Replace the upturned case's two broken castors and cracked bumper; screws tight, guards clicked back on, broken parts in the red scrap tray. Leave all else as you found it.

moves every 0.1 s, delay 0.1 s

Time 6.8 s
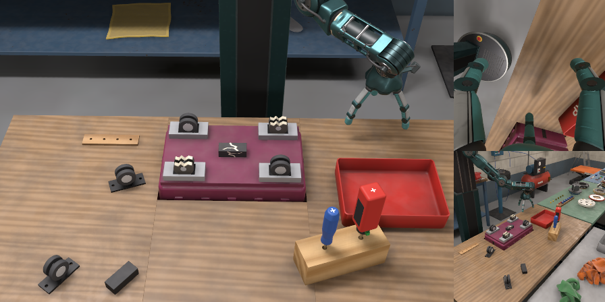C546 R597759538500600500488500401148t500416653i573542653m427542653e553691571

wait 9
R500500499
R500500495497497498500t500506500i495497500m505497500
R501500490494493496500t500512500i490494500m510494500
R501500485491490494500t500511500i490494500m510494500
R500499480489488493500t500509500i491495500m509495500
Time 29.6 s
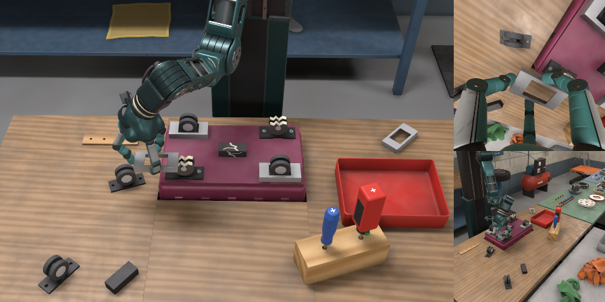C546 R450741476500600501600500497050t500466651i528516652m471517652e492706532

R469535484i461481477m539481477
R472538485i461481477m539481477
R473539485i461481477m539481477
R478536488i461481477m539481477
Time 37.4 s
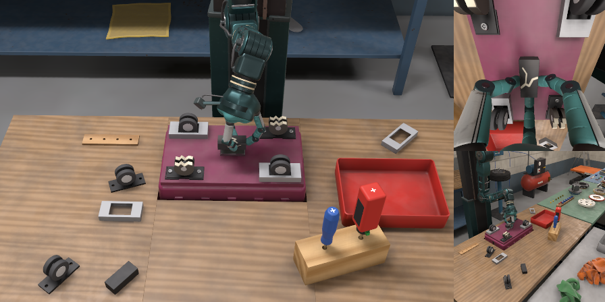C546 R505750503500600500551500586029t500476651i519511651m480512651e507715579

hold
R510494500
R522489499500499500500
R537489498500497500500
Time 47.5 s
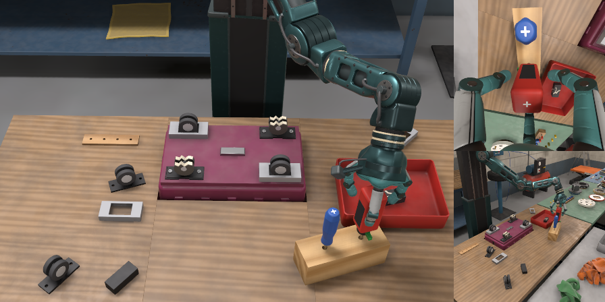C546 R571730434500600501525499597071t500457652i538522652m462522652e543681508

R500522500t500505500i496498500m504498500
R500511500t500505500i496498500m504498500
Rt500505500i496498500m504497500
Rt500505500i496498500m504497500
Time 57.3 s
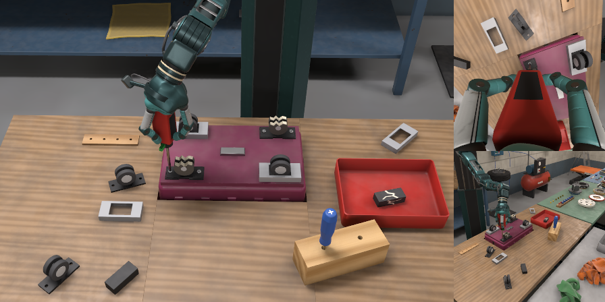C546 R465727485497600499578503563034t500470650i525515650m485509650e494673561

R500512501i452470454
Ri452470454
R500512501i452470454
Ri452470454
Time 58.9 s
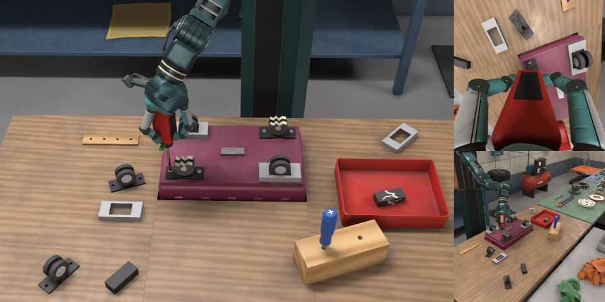C546 R465727485496600499578503563034t500470650i525515650m485509650e494673560

Ri453470454
R500511501i453470454m542475459
Ri453470454
R500511501i453470454
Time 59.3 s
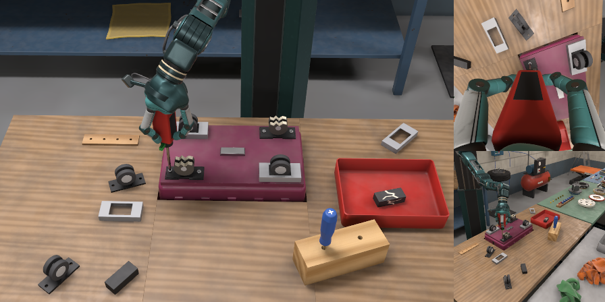C546 R465726485496600499578503563034t500470650i525515650m485509650e494673560

Ri453470454
Ri453470454
R499511501i453470454
R499507501i453470454
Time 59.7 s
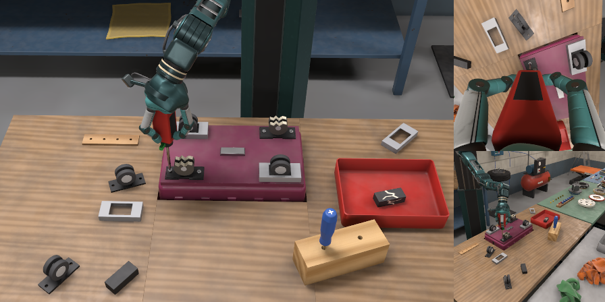C546 R465726485496600499578503563034t500470650i525515650m485509650e494673560

R500503501i453470453
R500498501i453470453
R500494501i453470453
R500491501t500543470i453470453
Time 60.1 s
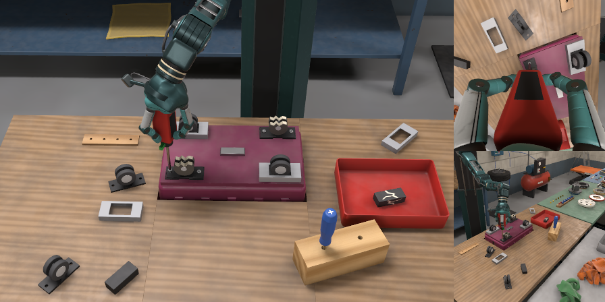C546 R465726485497600500578502563034t500470650i525515650m485509650e494673561

R500489501i453470453
Ri453470453
Ri453470453
Ri453470453
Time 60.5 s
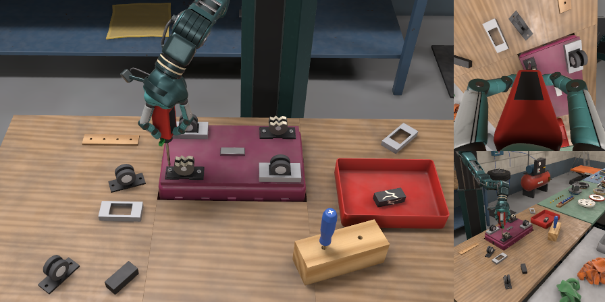C546 R465723486497600500578502563034t500470650i525515650m485509650e494673561

Ri453470453
Ri453470453
Ri453470453
Ri453470453
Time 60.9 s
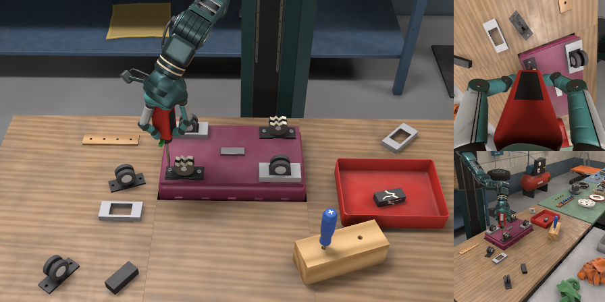C546 R465723485497600500578502563034t500470650i525515650m485509650e494673561

Ri453470453
R500492500i453470453
R500480500i453470453
R507470500i453470453m542475460
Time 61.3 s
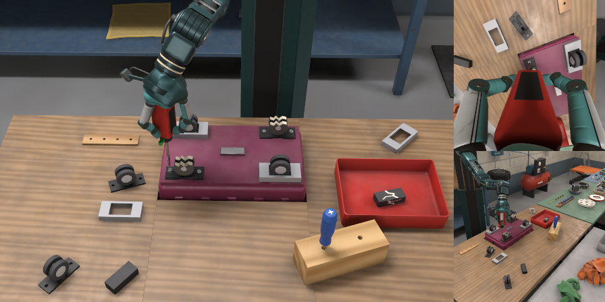C546 R465721485497600500578502563034t500470650i525515650m485509650e494673561

R521466500i453470453
R535476499i453470453
R546492499i453470453
R540513499i453470453
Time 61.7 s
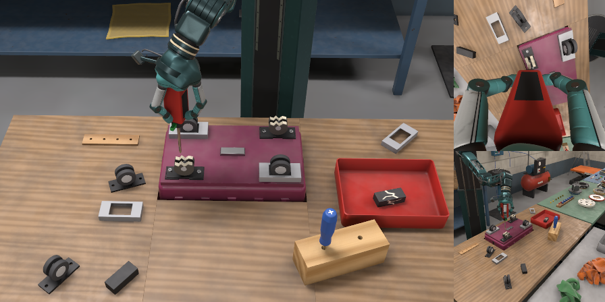C546 R475711485497600500578503563034t500470650i525515650m485509650e498671559

R521528499i453470453
R504532500i453470453
R496525501i453470453
R496514501i453470452
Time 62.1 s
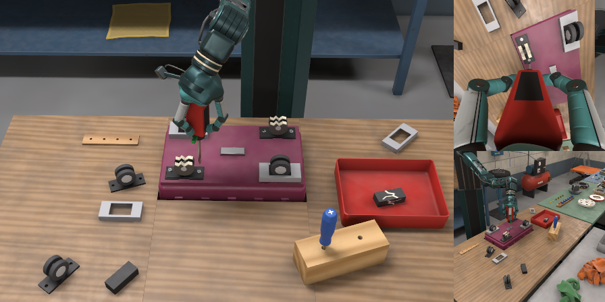C546 R483722484497600500578502563034t500470650i525515650m485509651e504675560

Ri453470452
R501500501i453470453
Ri453470453
Ri453470453
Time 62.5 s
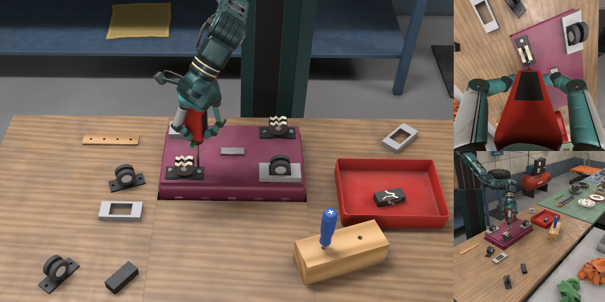C546 R483724485497600500578502563034t500470650i525515650m485509651e504676561

Ri453470453
Ri453470453
Ri453470453
Ri453470453
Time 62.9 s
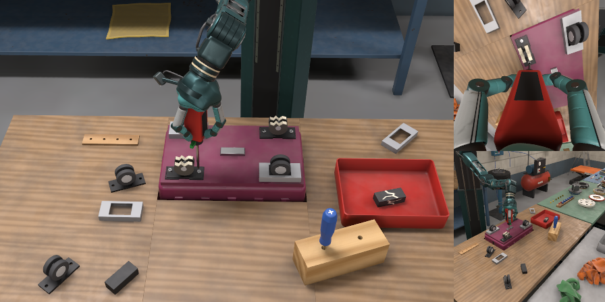C546 R483724485497600500578502563034t500470650i525515650m485509651e504676561

Ri453470453
Rt500544470i453470453
Ri453470453m542475460
Ri453470453
Ri453470453
Ri453470452
Ri453470452m542475460
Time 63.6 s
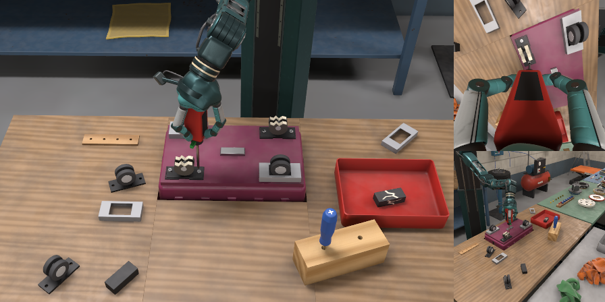C546 R483724485497600500578502563034t500470650i525515650m485509651e504676561

Ri453470452m542475460
Ri453470452m542475460
Ri453470452m542475460
Ri453470452m542475460
Ri453469452m542475460
R500501501i453469452m542475460
R501503500i453469452m542475460
R501505500i453469452m542475460
R500504500i453469452m542475460
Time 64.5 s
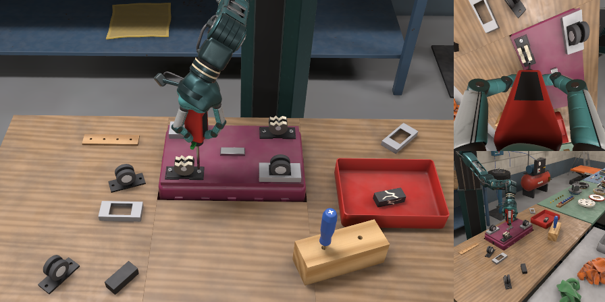C546 R483725485497600500578502563034t500470650i525515650m485509651e504676561

R500504501i453469452m542475460
R500505501i453469452m541475460
R500506500i453469452
R500509501i453469453m541476461
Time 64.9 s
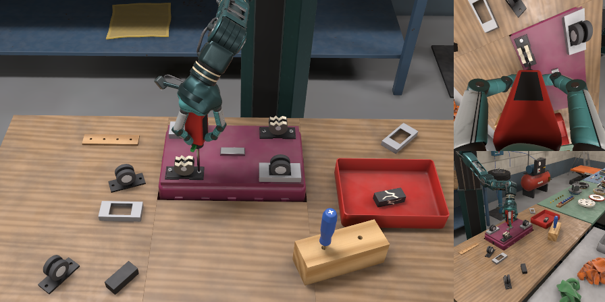C546 R483727485497600500578503563034t500470650i525515650m485509650e504676561

R500510501i453469453m541476461
R500511500i453469452m541476461
R500511500501500500500i453469452m541476461
R500512500i453469453
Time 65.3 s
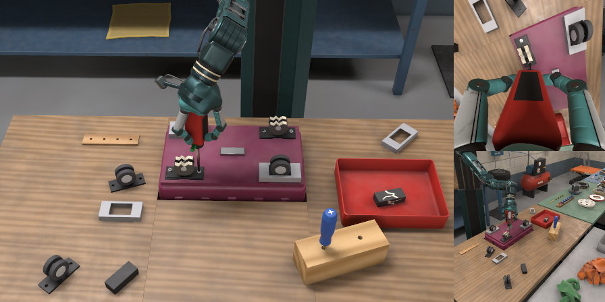C546 R483727485497600499578503562034t500470650i525515650m485509650e504676561

Ri453469453
Ri453469453m541476462
R500511500i453469453m541476462
Ri453469453m541476462
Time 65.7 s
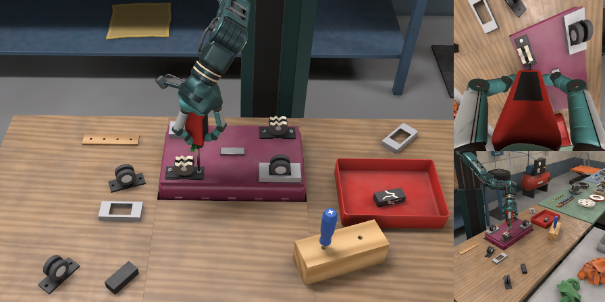C546 R483727485496600499578503562034t500470650i525515650m485509650e504675561

Ri453469453m541476462
Ri453469453m541476462
R499511501i453469453m541476462
Ri453469453m541476462
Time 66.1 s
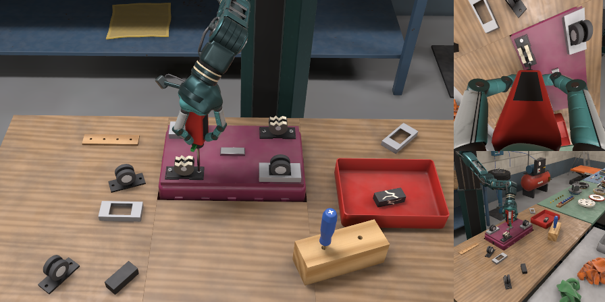C546 R483727485496600499578503562034t500470650i525515650m485509650e504675561

Ri453469453m541476462
R500511501t500544469i453469452m541476462
Ri453469452m541476462
R500511500i453469452m541476462
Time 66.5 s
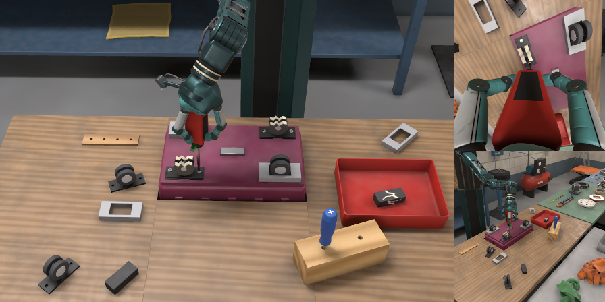C546 R483727485496600499578503562034t500470650i525515650m485509650e504676561

Ri453469453
Rt500544470i453469452
R499511501i453469452
R499511501i453469453
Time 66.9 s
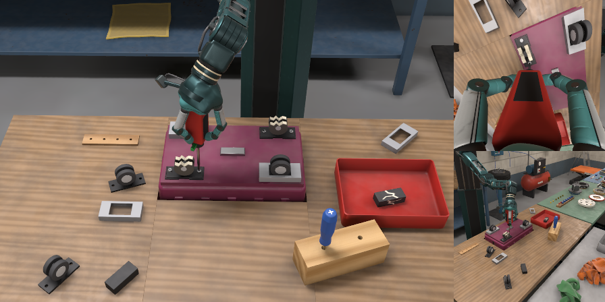C546 R483726485496600500578503562034t500470650i525515650m485509650e504675561

Ri453469453
Ri453469453
Ri453469453
R499511500t500542473i452472456m544475451
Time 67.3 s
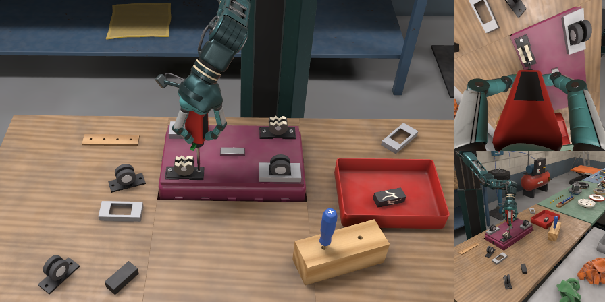C546 R483726485496600499578503562034t500470650i525515650m485509650e504676561

R499507500
R499503501
R500498501
R500493501
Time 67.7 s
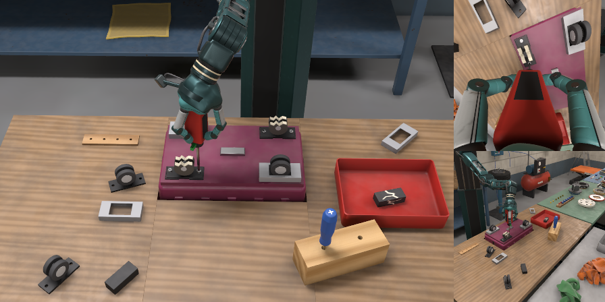C546 R483726485496600500578503562034t500470650i525515650m485509650e504676561

R500490500
R500490501
R500494501
hold
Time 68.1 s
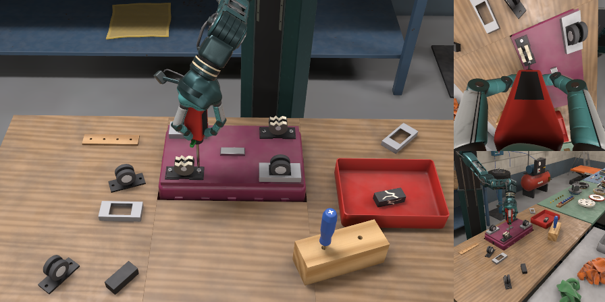C546 R483723485497600500578502562034t500470650i525515650m485509650e504676561

hold
R500499500
hold
hold
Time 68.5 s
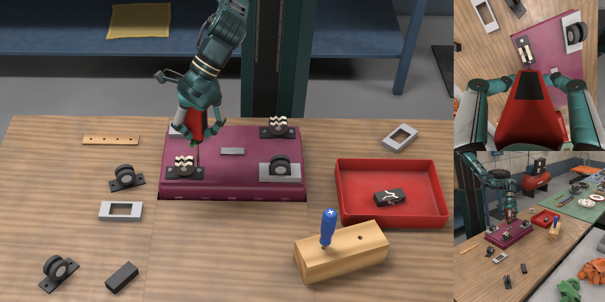C546 R483723484497600500578502562034t500470650i525515650m485509650e504676561

R506494507500498500500
R513491513500495500500
R525492523500491500500
R534495531500487500500
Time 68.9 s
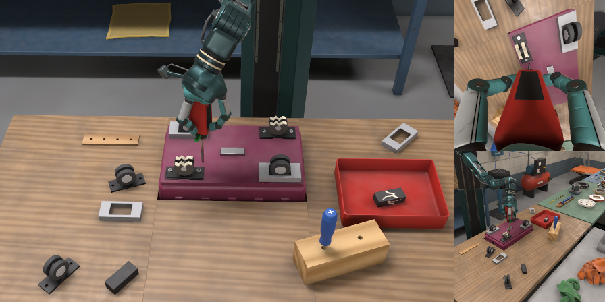C546 R486721488497600500575503566034t500470650i525515650m485509650e505679563

R539497536501485500500
R540496536501485500500
R540497536501485500500
R539497536501485500500
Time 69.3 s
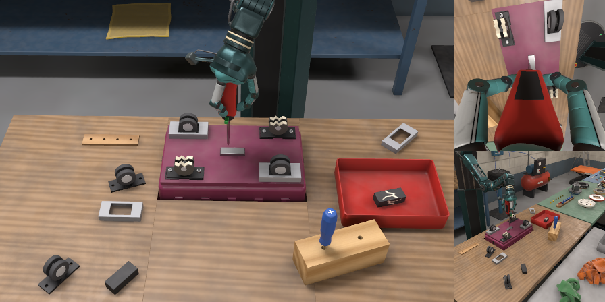C546 R503720503497600499559503581034t500470650i525515650m485509650e512692574

R538497535501486500500
R537498533500486500500
R532501528500488500500
R524506521501492499500
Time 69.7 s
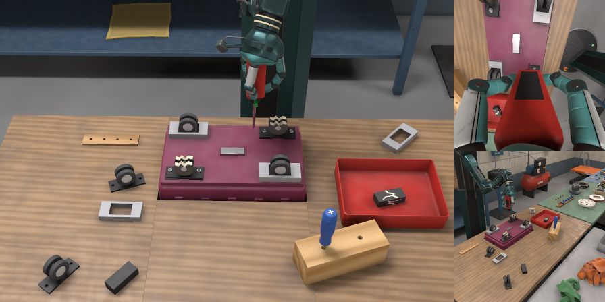C546 R518719517496600498541503591034t500470650i525515650m485509650e518701585

R514511511501496499500
R506513503
R501509500
R500502500
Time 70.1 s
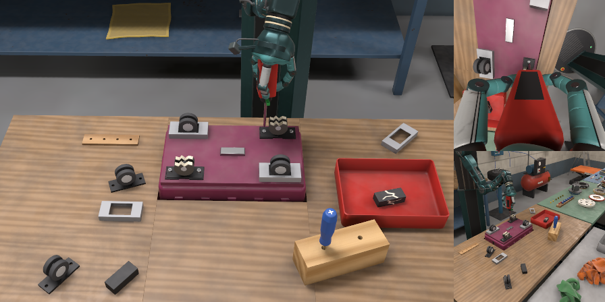C546 R524724521497600499536502593034t500470650i525515650m485509650e520704591

hold
hold
hold
R500499500
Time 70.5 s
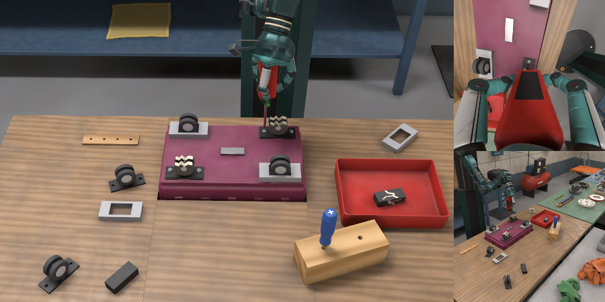C546 R524724521497600499536502593034t500470650i525515650m485509650e520704591

hold
Rm543475453
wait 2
R499500500
R499501499
R499502500
R499503500
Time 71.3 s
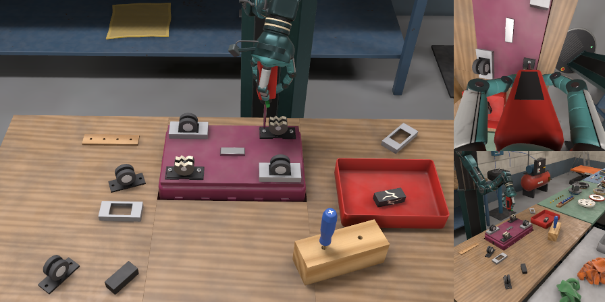C546 R524725521497600499536502593034t500470650i525515650m485509650e519704591

R500503500
R500503501
R500504501
R500506501
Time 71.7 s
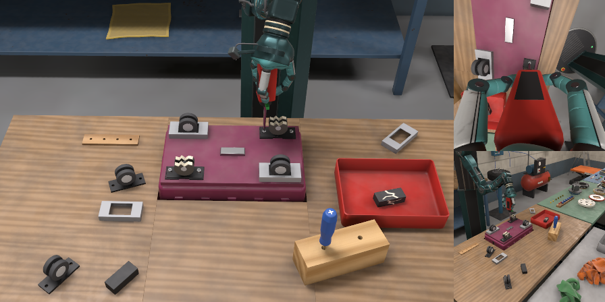C546 R523726521497600499536502593034t500470650i525515650m485509650e519705592

R500507500
R500509501
R500510501
R500511500
